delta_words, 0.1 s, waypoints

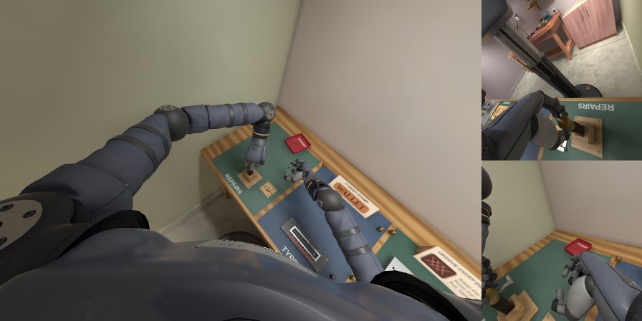R 195 615 310, -63 68 36, 50 0 87, 11, tips 18 28 106, 17 65 108, 7 43 74, -10 41 66, -21 39 59. L 43 596 332, 0 100 0, 28 0 96, 16, tips 15 -31 124, 24 -64 125, 6 -61 124, -10 -42 56, -22 -41 51. Base. Head 12 60. Camera 734, 0 86 50, 100 0 0

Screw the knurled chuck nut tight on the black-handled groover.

R left 1 near 1 open 1t500500501i500500500m500500499r500500501l501500499 L right 0 cw 24 close 15t503486496i499509497m500506498r500499499l501501501 B500500500 E499499
